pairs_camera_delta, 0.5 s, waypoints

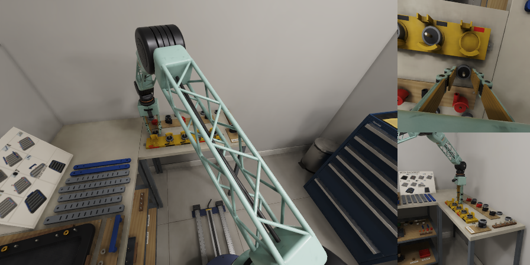R -314 -11 1116, 0 74 68, -99 12 -13, 48. Base. Camera 780, 0 -74 -68

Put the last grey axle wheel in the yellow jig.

position x=+0 y=-26 z=-27 rotation rx=+0.1 ry=+0.0 rz=+0.0 grip=-10 | base forward=+0 left=+0 turn_left=+0.0
